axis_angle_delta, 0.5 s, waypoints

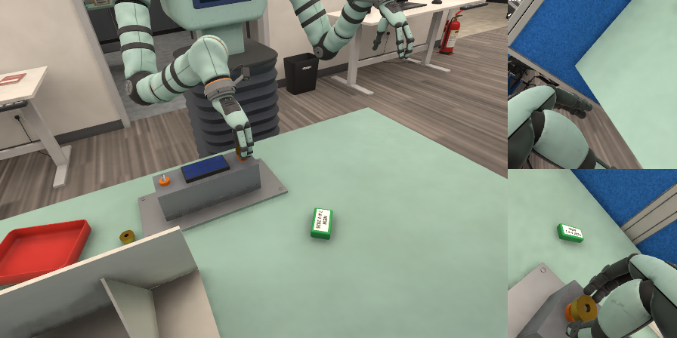R 502 -141 954, 0 0 -100, 100 0 0, 33, tips 13 16 105, 18 62 105, 3 62 105. L 413 328 1055, 0 0 -100, -100 0 0, 81, tips 13 10 103, 18 -89 104, 3 -90 105. Base. Camera 1010 -301 1293, -75 27 -60, 40 91 -9

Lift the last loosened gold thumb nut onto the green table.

right position: 0.1 0.1 0.0; rotation: -0.99 0.01 -0.11 0.2; gripper: 2.0; thumb: 0.0 0.7 0.0; index: 0.0 -0.8 0.0; middle: 0.0 -0.8 0.0
left position: 0.0 0.2 -0.1
base: 0.0 0.0 0.0
